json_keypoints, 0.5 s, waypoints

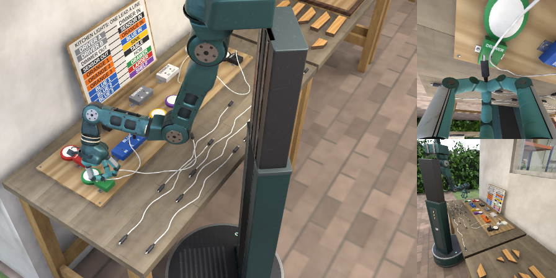R 414 -14 84, -30 8 -95, -73 -66 18, 0, tips 0 -4 135, 7 4 136, -6 4 136. Base. Camera 185 1076 1346, -7 -70 -71, -100 9 1
{"arm": {"points": [450.8, -24.1, 197.4, 421.6, -7.6, 81.8, 407.0, -20.7, 85.3], "thumb": [0.0, -4.2, 135.4], "index": [6.8, 4.0, 135.6], "middle": [-6.4, 3.7, 136.1]}, "base": [0.0, 0.0, 0.000]}

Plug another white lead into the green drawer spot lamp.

{"arm": {"points": [440.0, -11.2, 184.7, 458.4, 5.8, 64.8, 421.1, -26.1, 64.6], "thumb": [0.0, 17.5, 112.7], "index": [-22.2, -13.1, 100.6], "middle": [22.8, -13.4, 100.0]}, "base": [-0.2, 0.0, 0.000]}
